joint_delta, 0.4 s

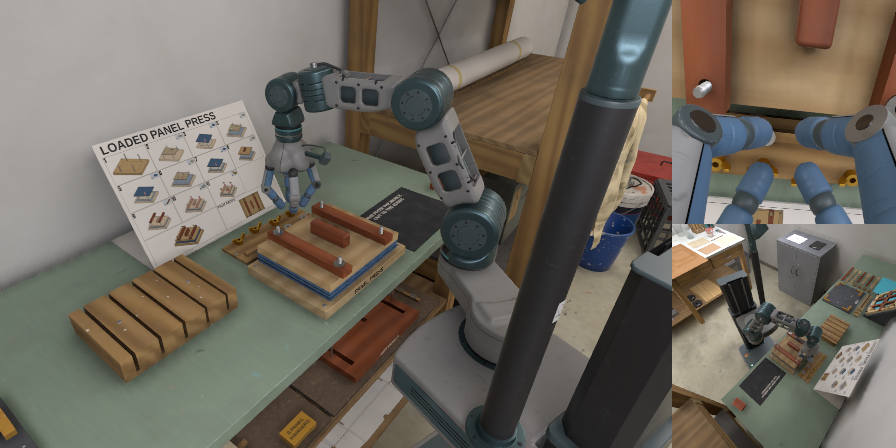R joints 20 -51 23 80 -2 78 -36, 573 159 115, -2 0 -100, 37 93 -1, 31, tips 0 -25 157, 25 0 157, 0 25 157, -25 0 157. Torso joints 545. Base. Camera -270 623 666, 69 -49 -54, -56 -82 2

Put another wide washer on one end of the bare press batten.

R488539571474510446524501t500500500i500500500r500500500 B500500500
